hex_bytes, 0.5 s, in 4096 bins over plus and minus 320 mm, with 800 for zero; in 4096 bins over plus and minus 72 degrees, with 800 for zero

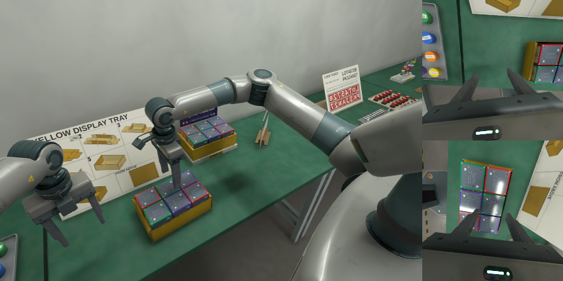R -140 574 538, 0 100 0, -59 0 81, 79. L -344 556 330, 0 100 1, 72 -1 69, 84. Base. Camera 1503, 0 61 79, 100 0 0

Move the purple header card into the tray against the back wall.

4B686977D8017FC7267018008037FF800800800571800800800
